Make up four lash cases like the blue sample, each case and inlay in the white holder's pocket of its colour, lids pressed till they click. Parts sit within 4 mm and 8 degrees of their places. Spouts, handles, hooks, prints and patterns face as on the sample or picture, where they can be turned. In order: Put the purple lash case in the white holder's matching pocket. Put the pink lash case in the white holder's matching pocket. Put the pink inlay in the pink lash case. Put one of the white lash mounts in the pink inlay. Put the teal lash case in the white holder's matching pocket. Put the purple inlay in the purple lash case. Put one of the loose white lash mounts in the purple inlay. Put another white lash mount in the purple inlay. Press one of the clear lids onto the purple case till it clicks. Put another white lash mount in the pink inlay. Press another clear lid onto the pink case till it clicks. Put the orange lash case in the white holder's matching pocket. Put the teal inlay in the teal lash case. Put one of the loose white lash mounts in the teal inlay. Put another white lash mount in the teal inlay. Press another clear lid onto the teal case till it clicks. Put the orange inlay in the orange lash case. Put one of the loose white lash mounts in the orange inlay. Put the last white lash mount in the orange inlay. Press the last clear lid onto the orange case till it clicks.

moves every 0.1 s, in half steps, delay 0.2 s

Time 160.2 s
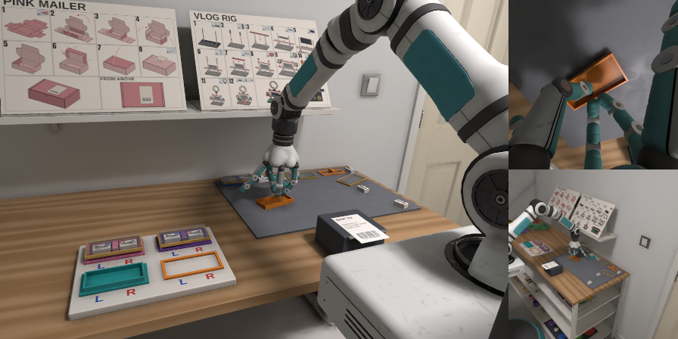C520 R523600482497600504557505418012t500486646i611464631m508511646r492511646l392465634e558480402

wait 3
R504498499
hold
R504498499
hold
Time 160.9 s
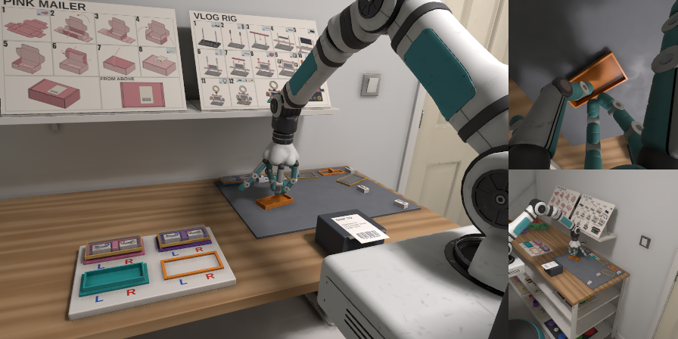C520 R523599482497600504557505418012t500486646i611464631m508511646r492511646l392465634e559480402

hold
R497502497497498497500t500496500m503504500r497504500
R495506495492496493500t500492500m505506500r495507500
R495506497t500490501m507509501r494509501
R500500498498498500500t500489501m507509501r493509501
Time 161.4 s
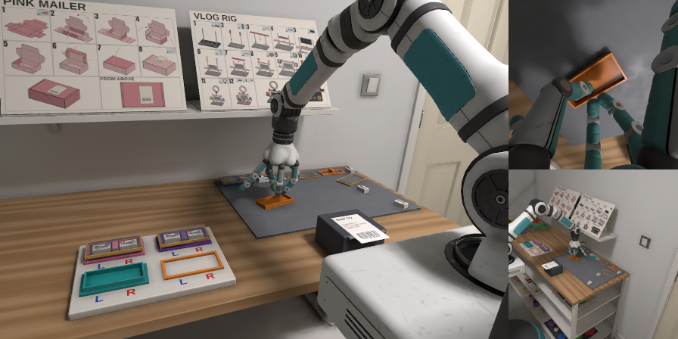C520 R523599482498600503557503418014t500485646i611464631m508512646r491512646l392465634e558480402

Rt500489500m507510500r493509500
R504498499500500500500t500489500m507510500r493510500
Rt500489500m507510500r493510500
Rt500489500m507510500r493510500
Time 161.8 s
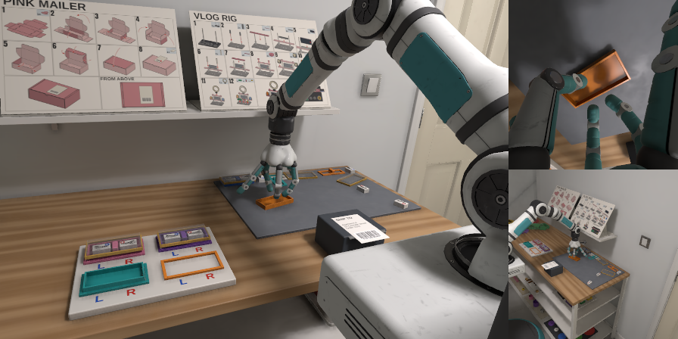C520 R522600482500600500559500419039t500472647i611464631m516522647r484522647l392465634e557482403

Rt500489500m507510500r493510500
Rt500489500m507509500r493509500
hold
hold
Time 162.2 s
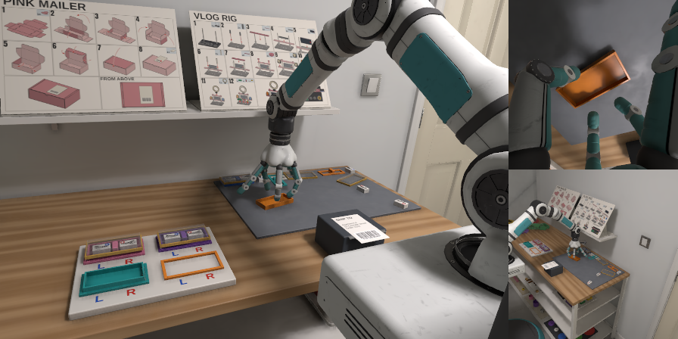C520 R522600482500600500559500419067t500458647i611464630m524534646r476534647l392465634e557482403

R500510500
R500524500
R500528500
R502520500
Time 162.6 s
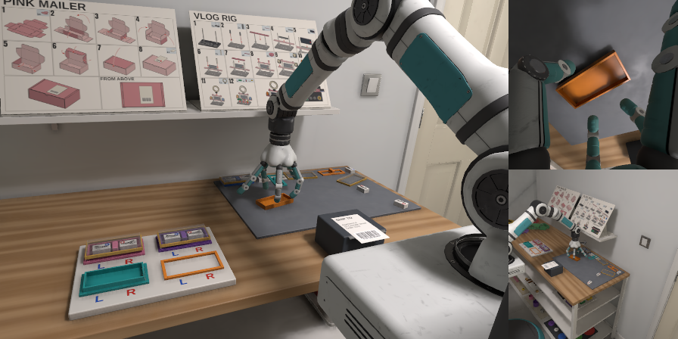C520 R522601482500600500559500419082t500451647i611464630m529540647r471539647l392465634e557483404

R503512497
R503506497
hold
hold
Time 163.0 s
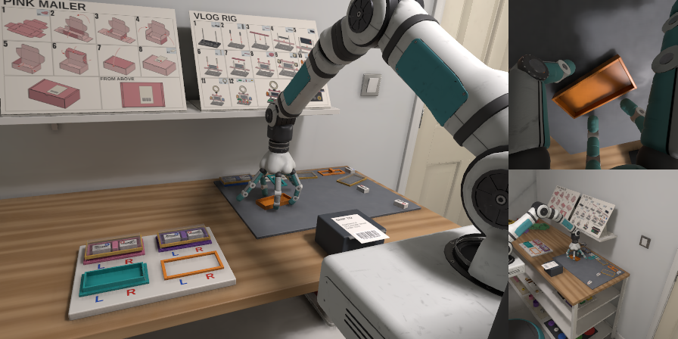C520 R522606482500600500559500419082t500450647i611464630m529540647r471540647l392465634e556485405

hold
Rt500504500i501500499m498497500r502497500l495498495
Rt500507500m496494500r504495500
Rt500510500m494492500r506492500
Rt500511500m493491500r507491500
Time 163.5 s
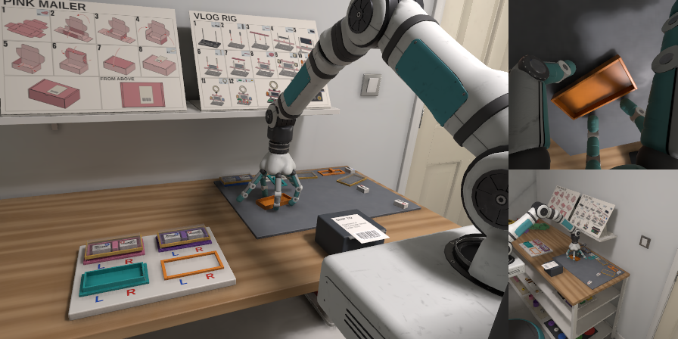C520 R522607482500600500559500419079t500452647i611464631m528539647r472538647l392465633e556485405

Rt500511500m493491500r507490500
Rt500511500m493490500r507490500
Rt500503499m499498499r501499499
Rt500503498i500500499m499498499r500500499l499500499
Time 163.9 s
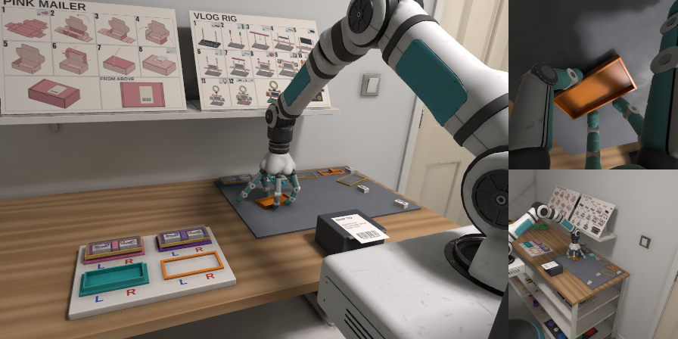C520 R522607482500600500559500419055t500465647i610464632m521529647r479528647l391464633e556485405

Ri498501501m500498498l500501500
Rt500505498i498501502m498496499r502497499l501500501
Rt500505499
hold
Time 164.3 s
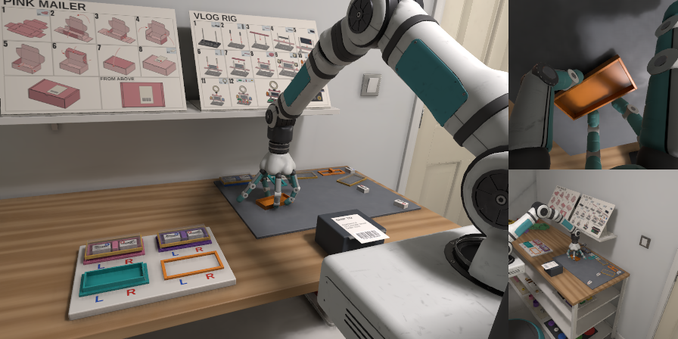C520 R522607482500600500559500419054t500466647i606465635m521529647r480529646l393466635e556485405

Ri500500499l500500499
R502488500
R502472500
R498452490500492500500i496501503r501497499l504502503
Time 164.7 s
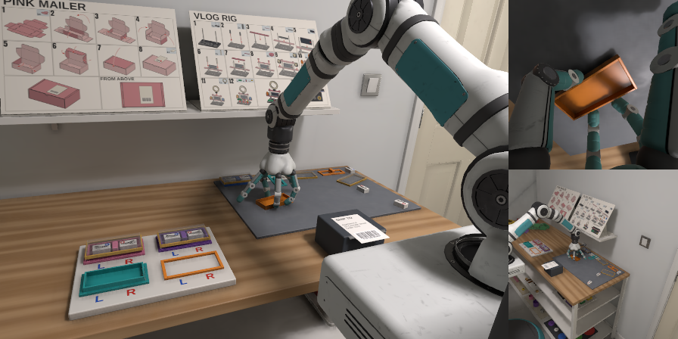C520 R522607482500600500559500419053t500466647i606466635m520529647r480528646l394465635e556485405

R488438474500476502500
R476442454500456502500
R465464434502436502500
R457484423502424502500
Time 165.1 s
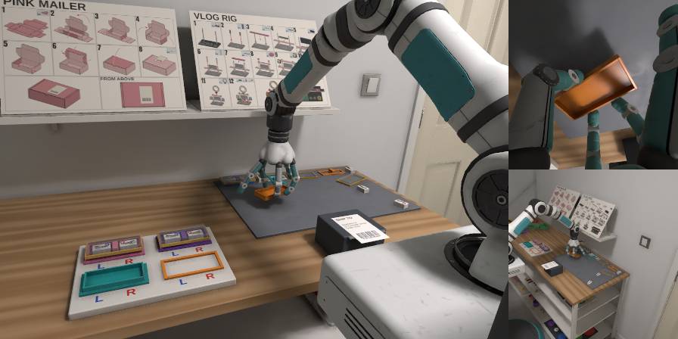C520 R520596478499600501568501427053t500466647i603467637m520529647r480528646l397467637e557480401

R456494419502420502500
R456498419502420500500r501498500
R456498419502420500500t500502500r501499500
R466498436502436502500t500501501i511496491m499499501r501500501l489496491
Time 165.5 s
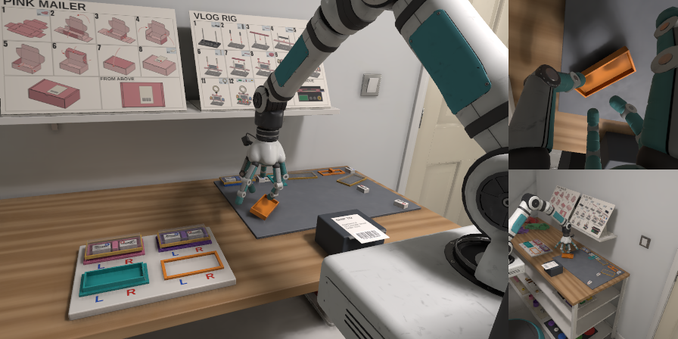C520 R510593462498600502597502475046t500470646i602467638m519526646r481526646l398467638e555471391

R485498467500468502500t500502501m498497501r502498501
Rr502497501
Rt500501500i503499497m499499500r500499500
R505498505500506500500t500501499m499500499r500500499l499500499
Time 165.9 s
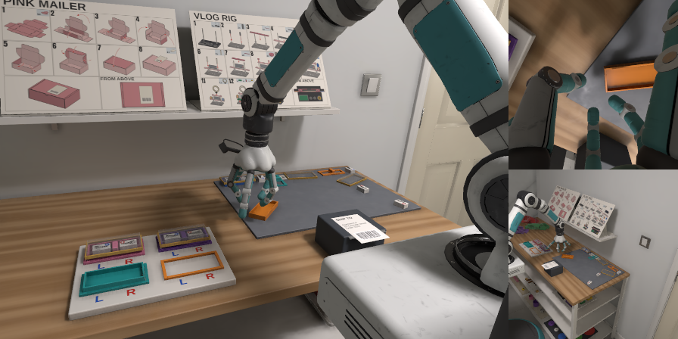C520 R504593452497600503599502511043t500472647i611464631m518524647r482525647l389464631e553467385

R514498519500520500500t500494500m504505500r496505500
R527500541498538498500t500484500m509513500r491512500
R542506563496558499500t500479500m512516500r489515500
R544514570496562499500
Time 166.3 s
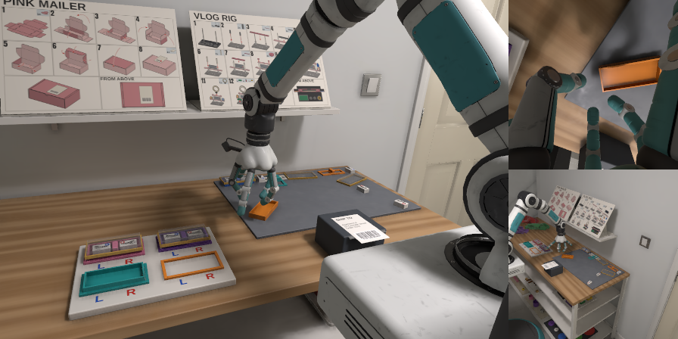C520 R506593455498600502600502501047t500469646i612463629m518525647r481526646l388464629e553468386

R534532552498548498500t500492500r495507500
R518538527500528498500
R508524509
hold
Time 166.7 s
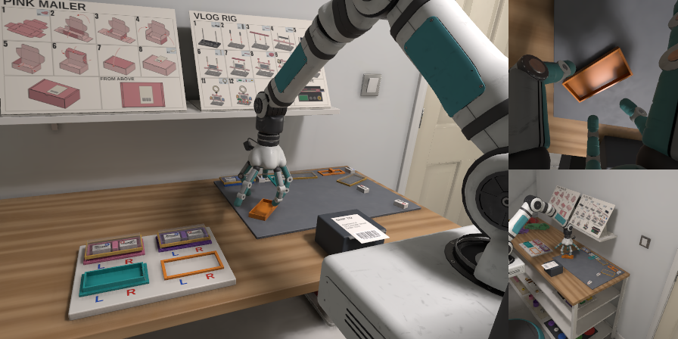C520 R513598467499600500593500463081t500451646i612463629m529539647r471539646l388464629e554474394

hold
hold
R502516500500500500500t500502500m499498500r502498500
R502532500500502500500t500506500m497495500r504495500
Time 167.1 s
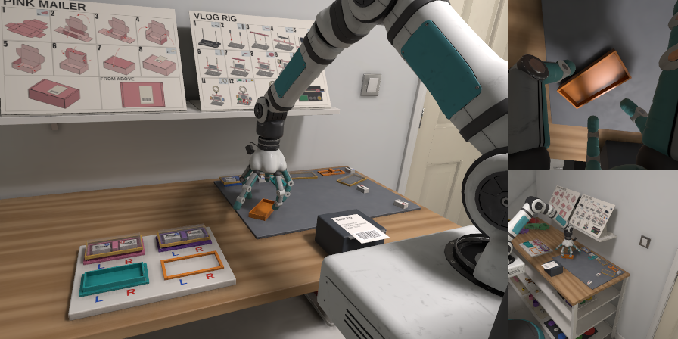C520 R514600468500600500592500461083t500451647i612463629m529540647r471540646l388464629e554476396

R502530500t500509500m495493500r505493500
R502518500t500511500m493491500r506491500
Rt500511500m493491500r507491500
Rt500511500m493490500r507491500
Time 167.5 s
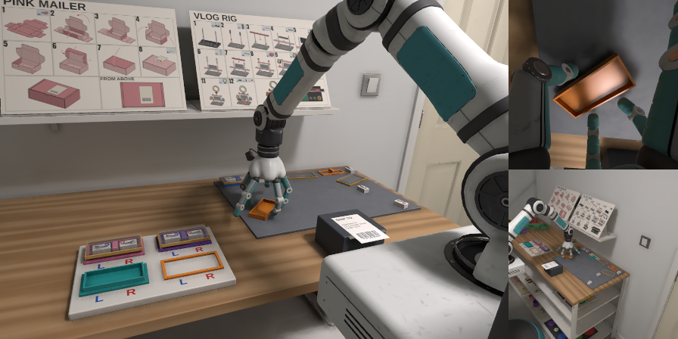C520 R514606468500600500592500460070t500458647i612463629m526535647r475535647l388464629e553479398

Rt500505500m497496500r503496500
Rt500503499i498501502m499499499r501498499l502500502
Ri495502505l504501504
Ri494502505l505501504
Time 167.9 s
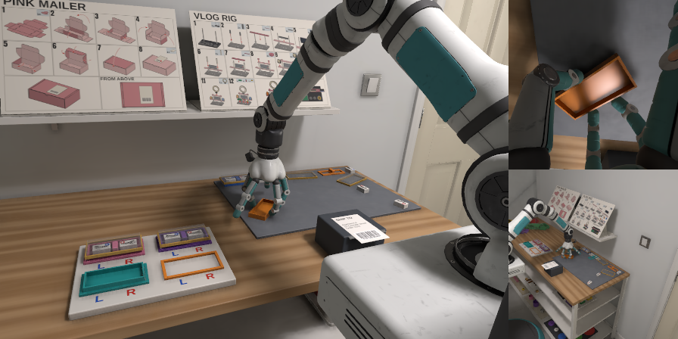C520 R514606468500600500592500461054t500466647i612463629m521528647r480529647l388464629e552479398

R502496500i494502505m499498499l506502505
R502482500i497501503l505502504
R501462496500496500500i496501503m500498499r500498499l505502504
R494442481500484500500
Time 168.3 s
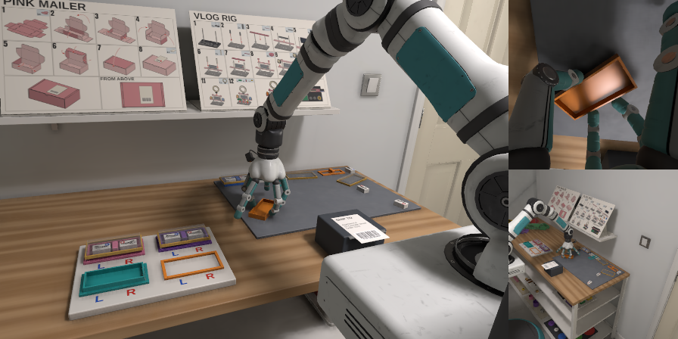C520 R514606468500600500592500461054t500466647i606465635m521529646r479529647l393465634e552479398

R482436463500466502500i499501501l503501502
R469452441502444502500i499501501
R459476425502428502500
R454490418502420502500i499500500
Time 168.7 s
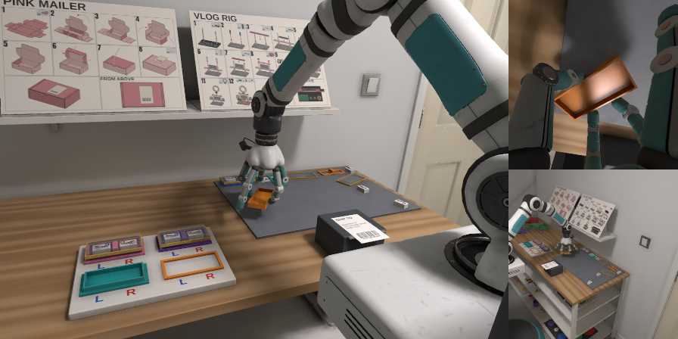C520 R511595463499600501597501478054t500466647i604466637m521529646r479529646l398467638e554473393

R454496418502420502500
R456498418502420502500i499500500m500498500
R455498416502420502500
R453498416504418501500
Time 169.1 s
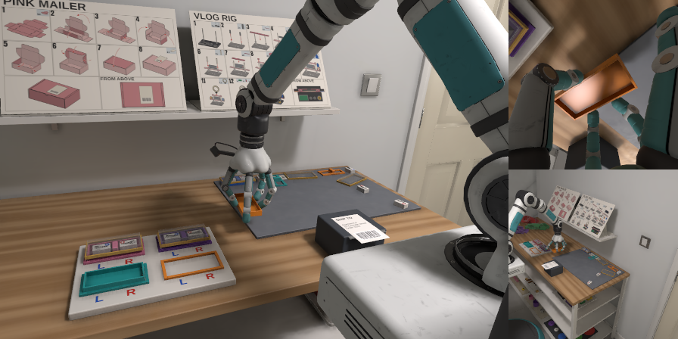C520 R500593445498600502593501536054t500466647i602467637m521529646r479529646l398467638e552467383

R453498416504418501500
R455498416504420499500
R456496418504420499500
R455498416504420499500
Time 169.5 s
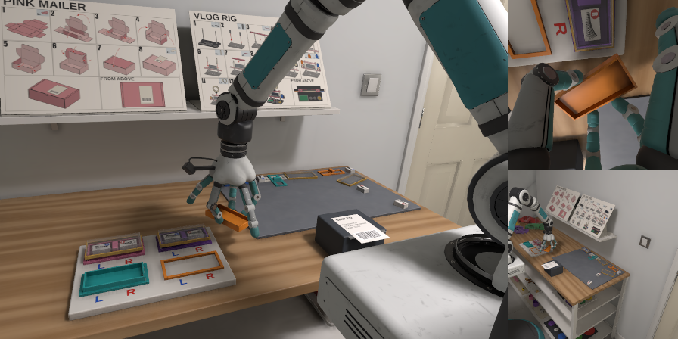C520 R490593427496600504556499583054t500466647i602467638m521529646r479529646l398467638e549463374

R455500416504420499500
R456502419504422499500
R457508425504428501500
R469520443504446501500
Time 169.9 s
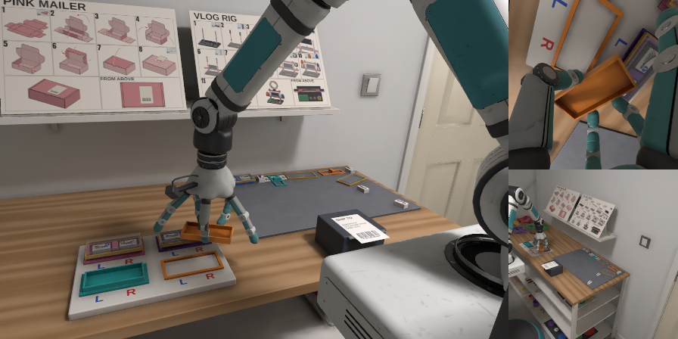C520 R479593410495600505499495600054t500466647i602467638m521529646r479529646l398467638e546462366

R484530465502466500500
R495522485500484500500
hold
hold
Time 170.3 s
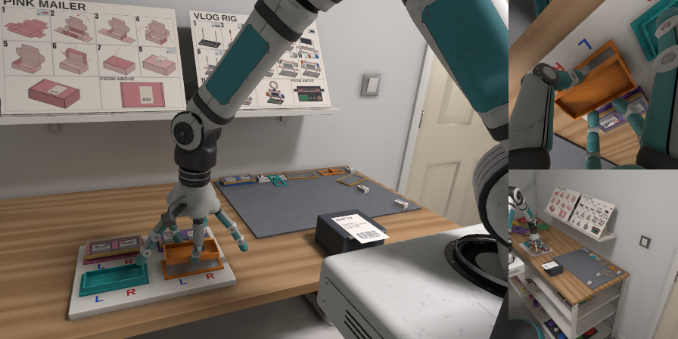C520 R473599399494600505465493593054t500466647i602467638m521529646r479529646l398467638e541463362

hold
hold
hold
R502508500498500500500
R502518502498498500500
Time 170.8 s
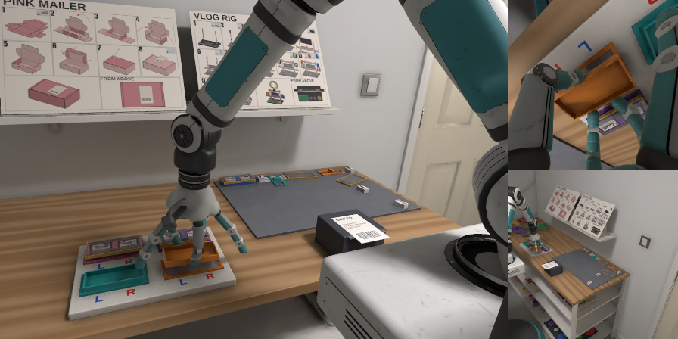C520 R473599399493600505464493593054t500466647i602467638m521529646r479529646l398467638e541463363

R502518502498498500500
R504510499
R506504501
R508500500
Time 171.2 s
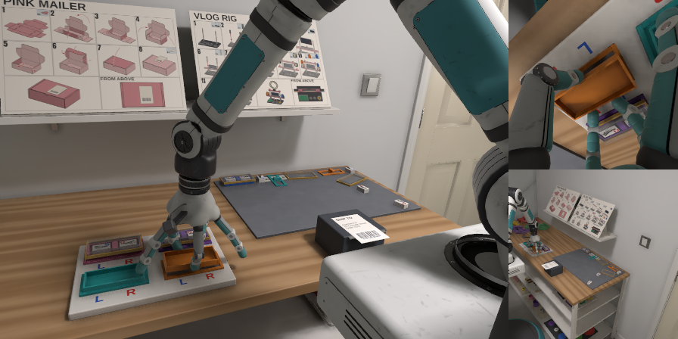C520 R473602399493600504463494593054t500466647i602467638m521529646r479529646l398467638e539465364

R506500499501500496500
R502500498503500493500
R501502494503500493500
R503500493
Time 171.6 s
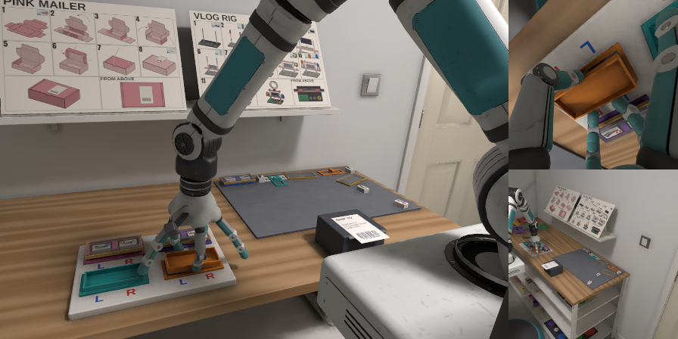C520 R474603399495600504463494593054t500466647i602467638m521529646r479529646l398467638e538465364

R502500498493500497500
R500502502485500495500
hold
R502498500496500499500
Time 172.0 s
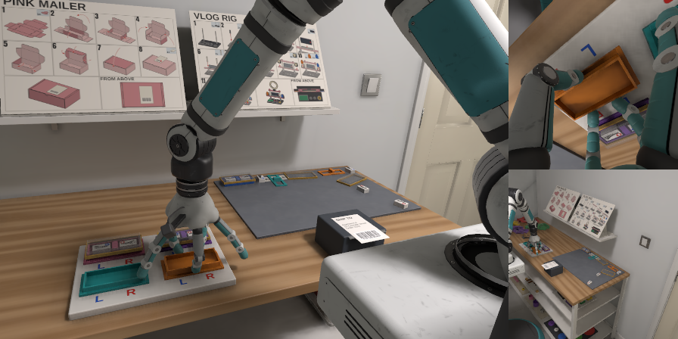C520 R474604399498600502463498593054t500466647i602467638m521529646r479529646l398467638e537466364

hold
hold
Rt500502499m500499500r500499500
Rt500501500
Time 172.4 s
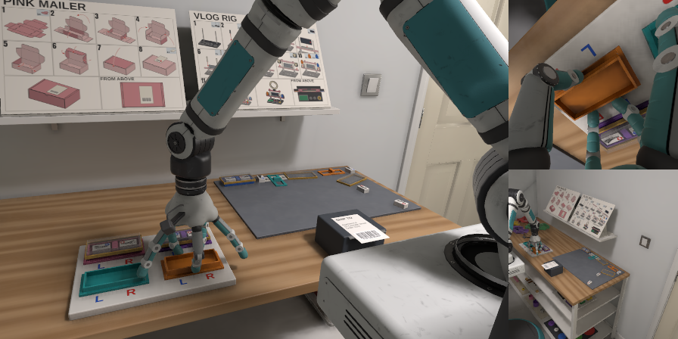C520 R473604399500600498463502593054t500466647i602467638m521529646r479529646l398467638e536468366

R502500500t500499500m500501500r500501500
hold
Rt500499500m501501500r499501500
Rt500499500r499501500
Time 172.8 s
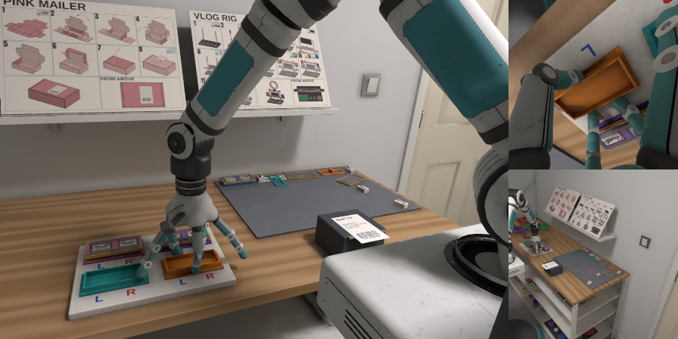C520 R473604399500600498463502593056t500465647i602467638m521530647r479530646l398467638e536468366

Rt500497500m502502500r497503500
hold
hold
hold
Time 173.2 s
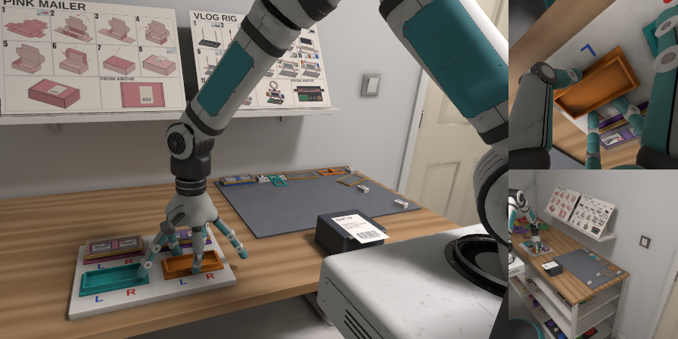C520 R473604399500600498463502593060t500463647i602467638m522531647r477531646l398467638e536468366

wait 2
R504480499t500505500i511496491m498497500r502498501l489496491
R504458499t500508500m496494500r504495501
R502432500t500511500m494491500r506492500
R500412502t500511500i504499497m493490500r507491500
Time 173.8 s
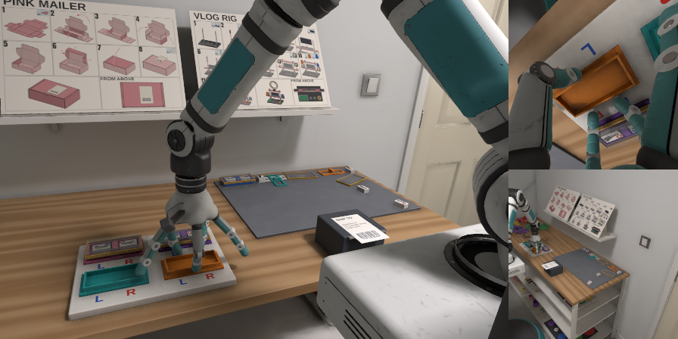C520 R473602399500600498463502593060t500464647i607465634m522531647r477532647l393465634e537467366

R494398518t500511500m493490500r507490500
R490398539500502500500t500506500m493490500r507490500
R498432574504516501500t500506499m497495499
R511472600507532505500t500505499m497495499r504495499
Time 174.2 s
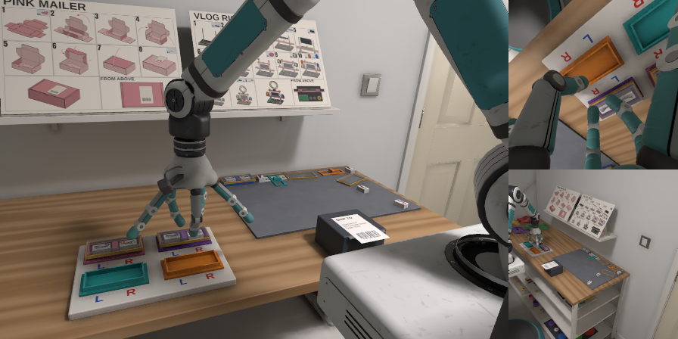C520 R472583402499600498463502593033t500477647i613463629m514520647r484522647l388463629e544461362

R538496600510548508500t500503499m498498499r501498499
R560498587515560511500t500503499i497501502m497497499r502497499l504501503
R571498575516566515500t500501500i499500500m499499500r501498500l499500500
R572498570514566517500t500502499i499500500m499499499r502498499l501500501
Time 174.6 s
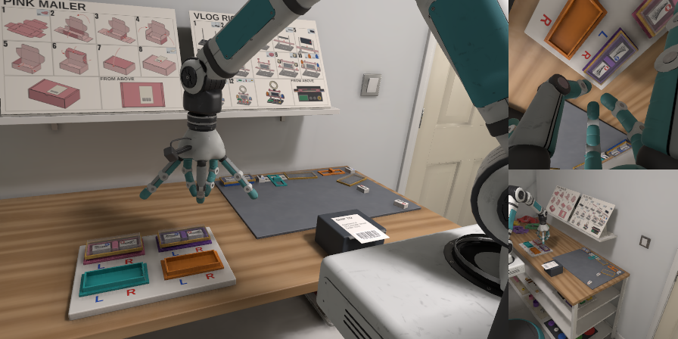C520 R477577422496600504490496599021t500483646i613463629m511515646r489516647l388463629e548461366

R572498570512566518500t500499501i502499498m500500501r500499500l498500498
R572498570512566520500t500499501
R574498570511564522500l499500499
R574500570509562525500
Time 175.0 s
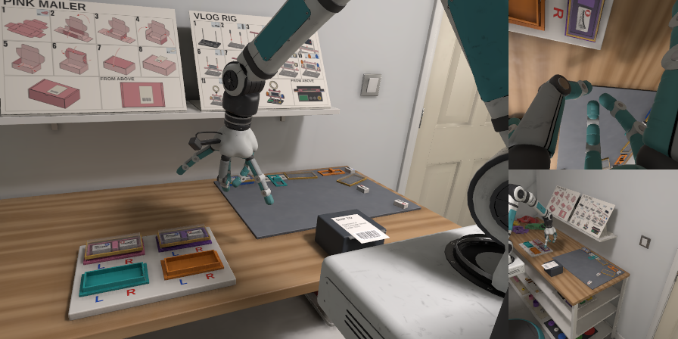C520 R492577438488598518540488591018t500483646i612463629m510514646r490514646l388464630e557457367

R574500570508562527500
R572498570506562527500
R572498570506562529500
R572498570505560532500
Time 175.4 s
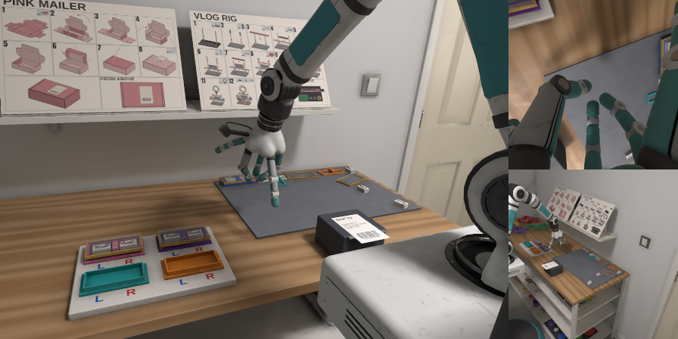C520 R507577454481593530578495562018t500483647i613463629m510514647r489514646l387464629e564455368

R574498570504558536500
R572500568504556536500
R562500558502546530500
R549500547502536526500
